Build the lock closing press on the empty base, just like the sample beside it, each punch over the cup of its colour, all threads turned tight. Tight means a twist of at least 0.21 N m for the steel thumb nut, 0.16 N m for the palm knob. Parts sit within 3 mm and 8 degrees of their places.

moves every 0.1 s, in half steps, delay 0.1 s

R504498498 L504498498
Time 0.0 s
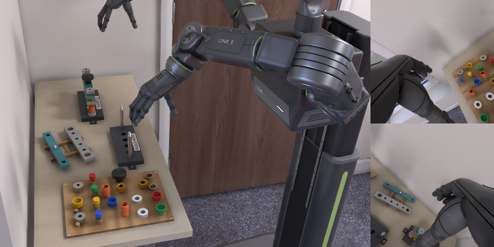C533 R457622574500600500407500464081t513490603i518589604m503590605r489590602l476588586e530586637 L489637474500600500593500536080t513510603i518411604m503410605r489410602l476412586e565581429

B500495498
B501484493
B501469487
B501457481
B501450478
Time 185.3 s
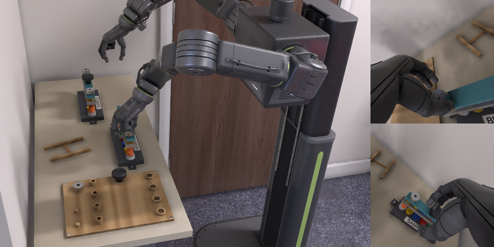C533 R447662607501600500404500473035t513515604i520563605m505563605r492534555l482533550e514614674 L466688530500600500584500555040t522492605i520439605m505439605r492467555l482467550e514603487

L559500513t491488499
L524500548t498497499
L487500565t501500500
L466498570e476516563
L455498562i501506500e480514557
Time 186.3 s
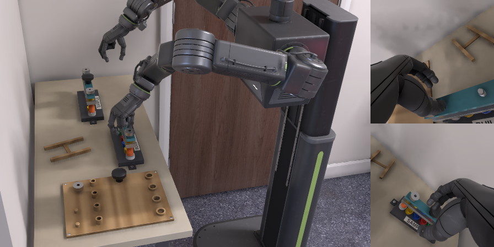C533 R447662606500600500404500473035t513515604i520563605m505563605r492534555l482533550e514614674 L462688535500600500584500555030t513483605i520440605m505440605r492467555l482467550e512605491

L552500440
L567500472t488497500
L561498503t486491500
L521498532t493495499
L482500539t497499500
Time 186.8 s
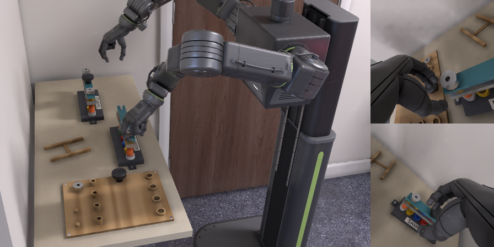C533 R447661605500600500404500473035t513515604i520563605m505563605r492534555l482533550e514614674 L473688528499600500583500555031t515483604i520439605m505439605r492467555l482467550e516602482

L465500529
L470498516t501496500i501500500m500505500
Lt501495500i500501500
L499498498i500499500m500505500
Li500502500m500502500
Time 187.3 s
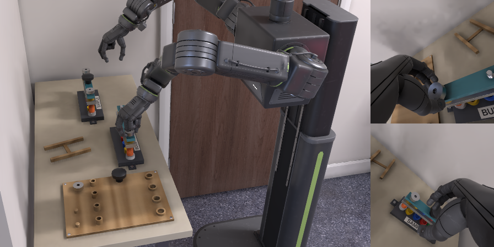C533 R447662606501600500404500473035t513515604i520563605m505563605r492534555l482533550e514614674 L468688533500600500583500555027t512480605i520438605m505443606r492467555l482467550e514603487

Lt501484496i499509499m500508497r500499499l500500499
Lt503472489i499515496m499514493r500500497l500500498
Lt503467485i498516495m499516492
Li498514495l501500498
L501498497500504500500i498515496m500516493r500500498l501499498e501496502
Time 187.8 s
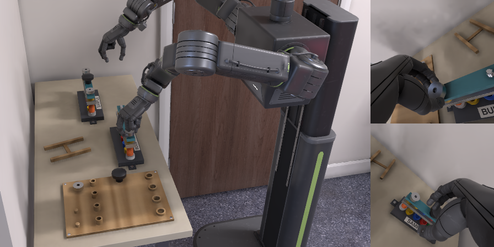C533 R447662606500600500404500473035t513515604i520563605m505563605r492534555l482533550e514614674 L468688533500600500584500555021t513477604i520442605m505444605r492467553l482467548e513604487

L501498497500516500500t504467485i498516495m500517492r500500498e505492496
L501498497500528500500r500500498l500500498
L501498497500536500500r500500498l500500498e509508467
L500498500501538502500e510524454
L500498500501538502500t501467484m499516493r500499498l500500498e510534449
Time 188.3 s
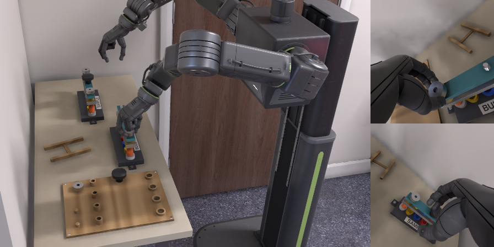C533 R447661606500600500404500473035t513515604i520563605m505563605r492534555l482533550e514614674 L468688533500600500591500541021t515478604i519442605m505445605r492467550l482466545e515603485

L500498500501538502500e512532453
L501498502500538500500t498467484l500499499
L500498500500536500500
L500498500500528500500t496467485r500499499
L500498500501522502500
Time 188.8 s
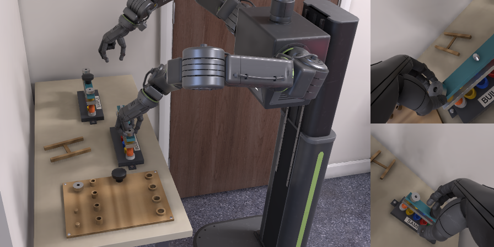C533 R447662606500600500404500473035t513515604i520563605m505563605r492534555l482533550e514614674 L468688533500600500599500516020t518477604i519442605m503447604r492466548l482466543e517607476

L501498502501516502500t495467485l500499499
L501498502500514500500
L501498502500514500500t494467484r499499499
L501498502500514500500
L501498502500514500500t493467484
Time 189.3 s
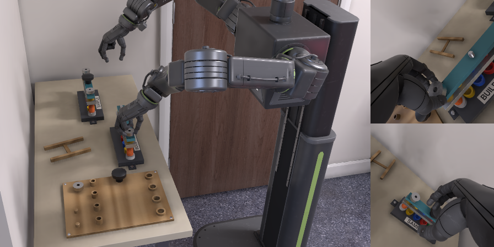C533 R447661606500600500404500473035t513515604i520563605m505563605r492534555l482533550e514614674 L468688533500600500600500505020t517477604i519442605m503447605r491464547l482465542e518607473

L500498500500514500500
L500498500500514500500
L500498500501514502500t493467484
L500498500501514502500
L500498500500514500500
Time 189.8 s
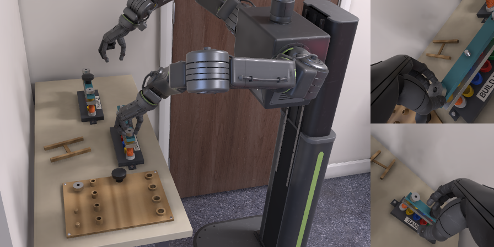C533 R447661606500600500404500473035t513515604i520563605m505563605r492534555l482533550e514614674 L468688533500600500600500496020t516477604i519442605m503446605r491464547l482465542e519607472

L500498500500514500500t492467484
L500498500500514500500
L500498500501516502500
L504498505500516500500t507474489i499519494m501515493e503496497
L510496507500514500500t513489497m500513494
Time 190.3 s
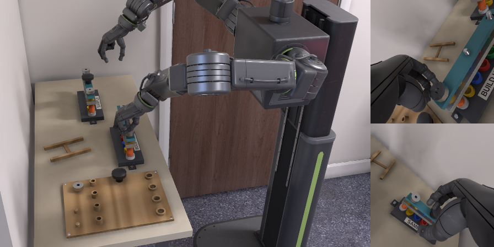C533 R446662606501600500404501473035t513515604i520563605m505563605r492534555l482533550e514614674 L467689533499600500599501486000t502455594i519446604m504451603r491464547l482465542e520607470

L513496505500516500500m500514494
L506498499500498500500t513488495i497515495m500515493
Lt513487494i497516494m500516492
Lt511487493i497518494m497517491
Lt511486492m497517491
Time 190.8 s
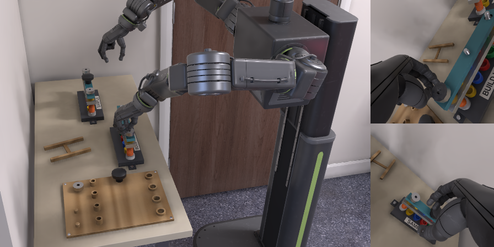C533 R447662606501600500404500473035t513515604i520563605m505563605r492534555l482533550e514614674 L466688532499600499599501484000t504454597i521448605m506452605r491464547l482465542e521607470

Lm498518491
Lt512485491i495517493
L511498504t511486493i495516494m498517491
L511490504t510498500i497508497m499507495r500500501l501501502
L511482504t507518506i500495500m500492499r500502506l501502505
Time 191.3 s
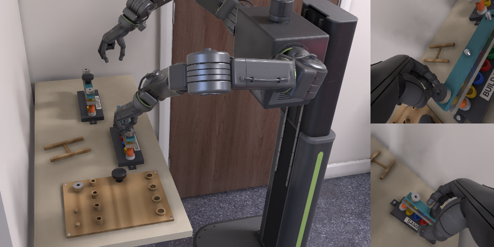C533 R447662606501600500404501473035t513515604i520563605m505563605r492534555l482533550e514614674 L466688532499600499599501485000t504455597i520449605m506452606r491464547l482465542e520607470

L510474502t505530507i500488500m500484500r500501505l501503505
L511472504t507533507i500487500r500501506l500501505
L509482505t511530504i500491500m499491500
Lt506513501i500497500m499497500l500500502
Lt502501500r500500501
